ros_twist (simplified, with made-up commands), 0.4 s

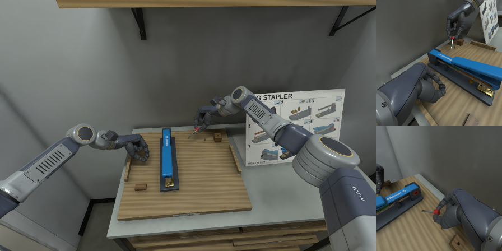R 671 20 110, -28 36 -89, 79 61 0, 4, tips 15 34 124, 16 61 125, 7 45 63, -10 42 56, -22 42 51. L 519 222 74, -17 -49 -85, -94 33 0, 3, tips 16 -34 124, 16 -58 125, 7 -45 63, -10 -43 56, -22 -42 51. Base. Camera 118 10 610, 75 7 -66, 10 -100 0

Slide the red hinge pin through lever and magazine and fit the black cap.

right_twist: {linear: {x: -0.008, y: 0.047, z: -0.013}, angular: {x: 0.46, y: 0.29, z: -0.45}}
right_gripper: {position: 0.000}
right_thumb: {thumb_x: 0.000, thumb_y: 0.000, thumb_z: 0.000}
right_index: {index_x: 0.000, index_y: 0.000, index_z: 0.000}
right_middle: {middle_x: 0.000, middle_y: 0.000, middle_z: 0.000}
right_ring: {ring_x: 0.000, ring_y: 0.000, ring_z: 0.000}
right_little: {little_x: 0.000, little_y: 0.000, little_z: 0.000}
left_twist: {linear: {x: 0.092, y: 0.007, z: 0.007}, angular: {x: -0.47, y: 0.11, z: 0.49}}
left_gripper: {position: 0.000}
left_thumb: {thumb_x: 0.000, thumb_y: 0.000, thumb_z: 0.000}
left_index: {index_x: 0.000, index_y: 0.000, index_z: 0.000}
left_middle: {middle_x: 0.000, middle_y: 0.000, middle_z: 0.000}
left_ring: {ring_x: 0.000, ring_y: 0.000, ring_z: 0.000}
left_little: {little_x: 0.000, little_y: 0.000, little_z: 0.000}
cmd_vel: {linear: {x: 0.000, y: 0.000}, angular: {z: 0.000}}
